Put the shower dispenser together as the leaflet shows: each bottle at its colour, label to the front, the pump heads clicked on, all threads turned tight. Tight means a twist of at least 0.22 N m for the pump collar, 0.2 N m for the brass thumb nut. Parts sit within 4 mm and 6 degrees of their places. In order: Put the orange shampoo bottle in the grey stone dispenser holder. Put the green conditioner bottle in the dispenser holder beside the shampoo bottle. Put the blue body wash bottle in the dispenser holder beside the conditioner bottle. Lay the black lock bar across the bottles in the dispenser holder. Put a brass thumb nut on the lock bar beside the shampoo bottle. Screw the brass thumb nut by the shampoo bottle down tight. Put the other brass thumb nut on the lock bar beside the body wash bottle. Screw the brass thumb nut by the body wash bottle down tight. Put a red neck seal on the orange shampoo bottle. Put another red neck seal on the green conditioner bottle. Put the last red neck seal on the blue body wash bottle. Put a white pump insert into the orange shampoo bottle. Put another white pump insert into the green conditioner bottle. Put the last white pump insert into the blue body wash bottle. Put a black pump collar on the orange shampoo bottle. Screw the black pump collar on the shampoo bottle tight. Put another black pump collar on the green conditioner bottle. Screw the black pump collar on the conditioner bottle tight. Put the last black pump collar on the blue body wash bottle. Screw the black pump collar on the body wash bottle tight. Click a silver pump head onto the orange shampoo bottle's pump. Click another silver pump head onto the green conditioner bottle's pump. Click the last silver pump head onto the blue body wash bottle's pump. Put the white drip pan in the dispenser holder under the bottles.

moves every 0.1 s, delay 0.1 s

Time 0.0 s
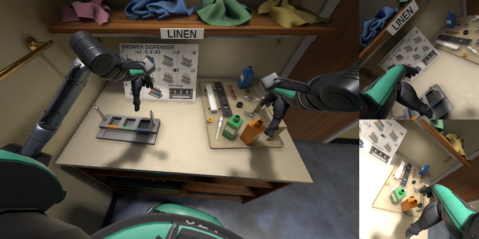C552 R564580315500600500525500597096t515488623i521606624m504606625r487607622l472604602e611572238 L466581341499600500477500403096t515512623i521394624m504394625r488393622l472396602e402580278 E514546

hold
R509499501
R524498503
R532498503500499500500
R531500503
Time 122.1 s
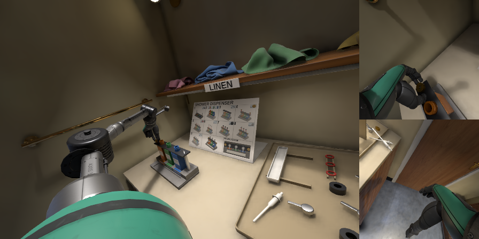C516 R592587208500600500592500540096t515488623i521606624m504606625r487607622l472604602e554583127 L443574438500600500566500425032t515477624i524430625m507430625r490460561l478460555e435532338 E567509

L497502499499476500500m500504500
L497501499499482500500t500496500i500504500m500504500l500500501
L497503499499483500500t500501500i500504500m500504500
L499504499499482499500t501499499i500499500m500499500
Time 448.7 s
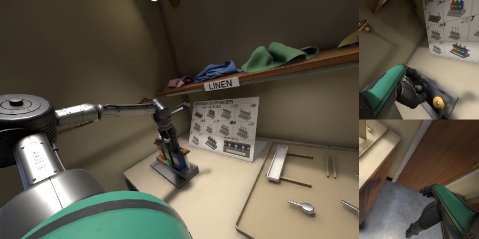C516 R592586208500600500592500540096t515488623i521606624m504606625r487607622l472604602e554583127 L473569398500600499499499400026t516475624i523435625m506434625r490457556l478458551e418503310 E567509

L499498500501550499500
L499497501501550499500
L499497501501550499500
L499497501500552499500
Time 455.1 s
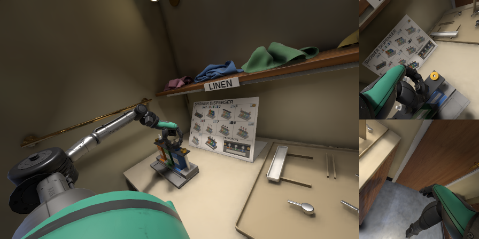C516 R592587208500600500592500540096t515488623i521606624m504606625r487607622l472604602e554583127 L473571398499600501402499480026t516475624i524434625m507433626r490457556l478458551e413533322 E567509

L499496501500557499500
L499496501500550499500t498491498i499505499m499506498
L499496501499533500500t499499500i500501500m500501500
L499496500499507500500t499501500i500500499m500499500
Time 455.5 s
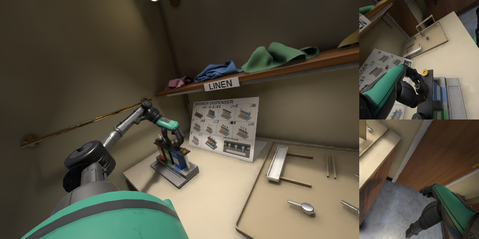C516 R592587208500600500592500540096t515488623i521606624m504606625r487607622l472604602e554583127 L473570398500600501411500545027t517475624i525432626m506432626r490457556l478458551e428538335 E567509

L499496500499476500500t499502500i500500499
L499498499499453500500t499502499i499499499m500498499e459483468
L499499499499442500500t500502500i499499500m500497500
L499500499498440500500t500505500i499495500m500493499r500502502l500501502
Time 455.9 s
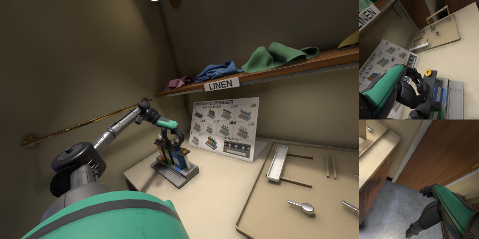C516 R592587208500600500592500540096t515488623i521606624m504606625r487607622l472604602e554583127 L473570399499600501401499485033t516478624i524430625m507429626r490457556l478458551e417533326 E567509

L500500499499440499500t499503500i499494500m500495499r500501504l500501503
L500500499499442499500r501503504l501502505
L500500499500446499500i500499500r500501506l501501503
L500500499500449499500r500500504l501502503
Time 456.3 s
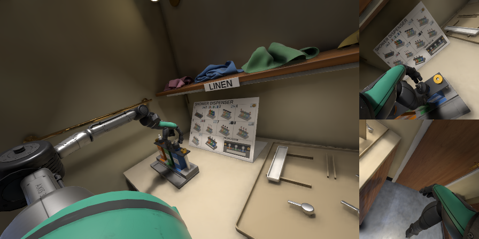C516 R592587208500600500592500540096t515488623i521606624m504606625r487607622l472604602e554583127 L473570398499600500433499426040t515480624i524425625m507425625r490460561l478460556e410519312 E567509

L501500500500450499500r500500504l501501503
L501501500499451500500
L501501500499450500500r500500502l500500502e532466504
L500501500500447501500e519495518
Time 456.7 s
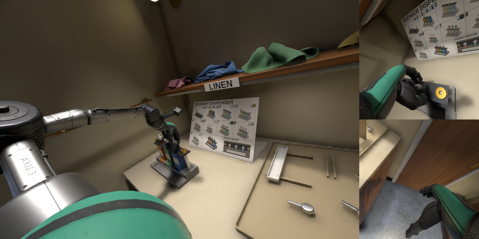C516 R592587208500600500592500540096t515488623i521606624m504606625r487607622l472604602e554583127 L473570398500600499495499400040t515481624i524426625m507425625r490460565l479461559e421499309 E567509

L499500501500444500500r500500501l500500501e512516530
L499499502500442500500e520515536
L499499501499442500500
L500500500499442501500
